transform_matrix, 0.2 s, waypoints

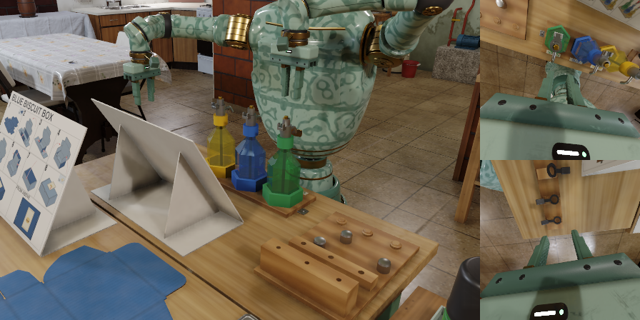R 382 -427 192, 1 0 -100, 99 -10 1, 44. L 385 89 294, 1 -1 -100, -13 -99 1, 25. Base. Camera 1355 536 590, -77 -48 -42, -53 85 1
right matrix: 0.104 0.995 0.007 0.382 0.995 -0.104 -0.003 -0.427 -0.002 0.008 -1.000 0.192; gripper: 0.044
left matrix: 0.991 -0.129 0.013 0.385 -0.129 -0.992 -0.009 0.089 0.014 0.007 -1.000 0.294; gripper: 0.025
base: 0.000 0.000 0.000

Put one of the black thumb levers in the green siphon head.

right matrix: -0.217 0.976 0.007 0.379 0.976 0.217 -0.001 -0.430 -0.002 0.007 -1.000 0.168
left matrix: 0.994 -0.103 0.016 0.387 -0.103 -0.995 -0.001 0.144 0.016 -0.001 -1.000 0.295
